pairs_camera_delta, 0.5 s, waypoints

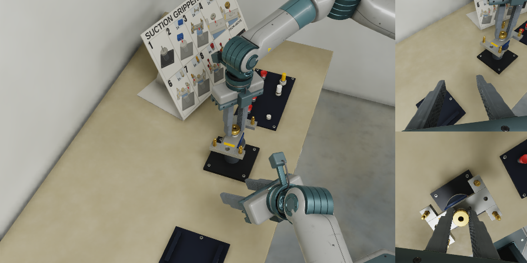R 99 -10 1440, -1 67 75, 88 -35 33, 29. L 91 134 1182, -42 0 91, 83 -42 38, 58. Base. Camera 2062, 1 -67 -75

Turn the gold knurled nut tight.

R: position x=+1 y=+0 z=+1 rotation rx=-0.2 ry=+29.5 rz=+32.9 grip=-29 | L: position x=+0 y=+0 z=+0 rotation rx=+0.0 ry=+0.0 rz=+0.0 | base forward=+0 left=+0 turn_left=+0.0
